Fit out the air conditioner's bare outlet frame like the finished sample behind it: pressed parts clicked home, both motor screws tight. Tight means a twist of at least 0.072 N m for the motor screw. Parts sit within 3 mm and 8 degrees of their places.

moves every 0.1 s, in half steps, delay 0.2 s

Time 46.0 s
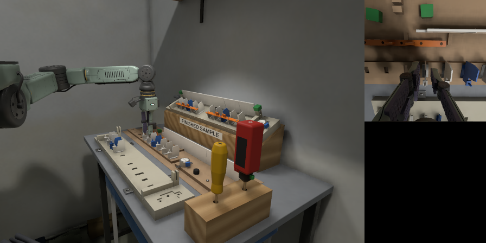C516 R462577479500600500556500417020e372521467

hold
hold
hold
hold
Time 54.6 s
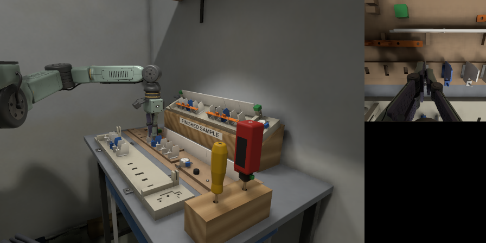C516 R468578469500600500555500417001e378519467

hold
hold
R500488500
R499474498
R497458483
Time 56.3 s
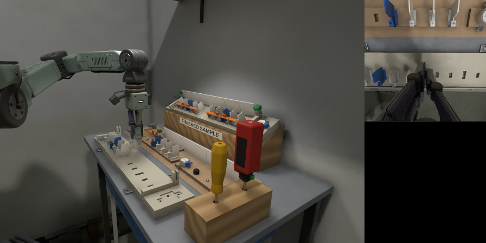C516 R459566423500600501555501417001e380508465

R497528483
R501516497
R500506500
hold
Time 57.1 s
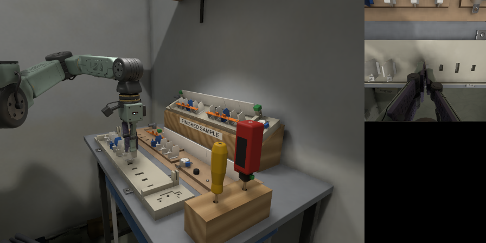C516 R458573416500600500555500417001e382509465

R500522500
R500520500
R500518500
R500518500
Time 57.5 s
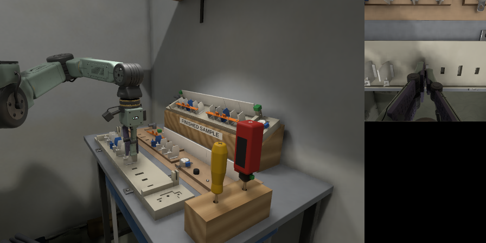C516 R458576416500600500555500417001e383511466

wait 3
R500510500
R500502500
R500498500
R500494500
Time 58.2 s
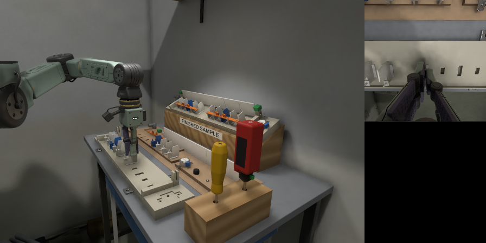C516 R458576416500600500555500417001e383511465

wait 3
R500496500
R500500500500500500510
hold
hold
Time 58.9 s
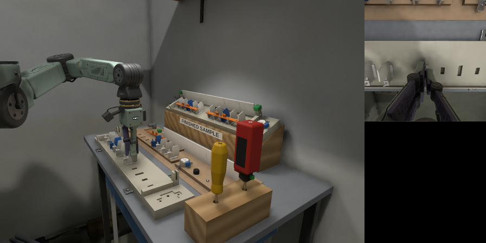C516 R458576416500600500555500417007e383511465

hold
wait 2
R500488500
R501476502
R505464509
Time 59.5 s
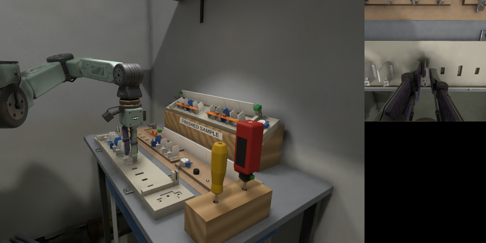C516 R458576416500600500555500417016e383511465

R513464520500500500504
R530472545
R544484567
R553492583
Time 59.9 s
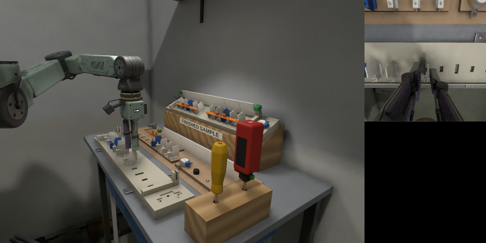C516 R461569420500600500555500417020e382508465

R556494588500498500500
R559494589
R559496589
R549506576
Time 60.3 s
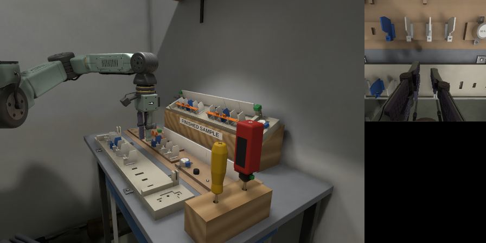C516 R472567438500600499556500417020e386510465

R539514561
R523522533
R510524513
R503516501
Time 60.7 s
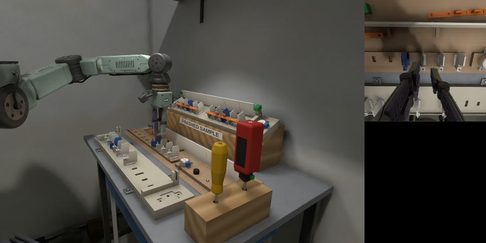C516 R480569450499600499556500417020e392513466

hold
R500500500
hold
R500502500
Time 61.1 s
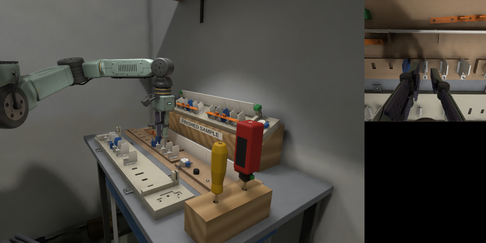C516 R481571451500600500556500417020e392514466

R500514500
R500526500
R500532500
R500526500
R500516500
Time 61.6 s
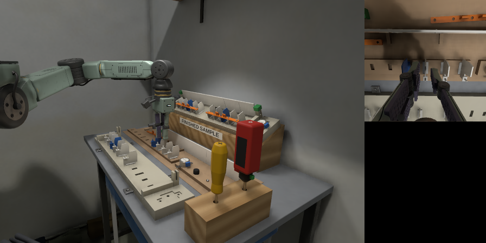C516 R480575451500600500556500417020e392516466

hold
hold
R499500498500502500480
hold
